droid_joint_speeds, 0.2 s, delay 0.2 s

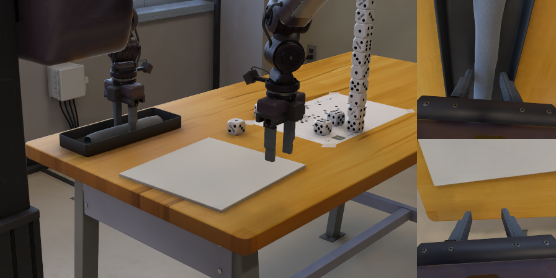R joints 90 41 -119 98 -61 -4 56, 459 -205 111, 0 0 -100, 100 -1 0, 52. L joints 68 45 -99 69 -62 -6 111, 510 321 33, -1 0 -100, -5 -100 0, 47. Torso joints 843. Base. Camera -675 -971 625, 72 61 -34, 65 -76 1

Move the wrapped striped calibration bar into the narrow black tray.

[0.00, 0.00, 0.00, 0.00, 0.00, 0.00, 0.00, 0.52, 0.30, 0.24, 0.19, 0.41, -0.46, 0.00, 0.17, 0.57, 0.000, 0.000, 0.000, 0.00]
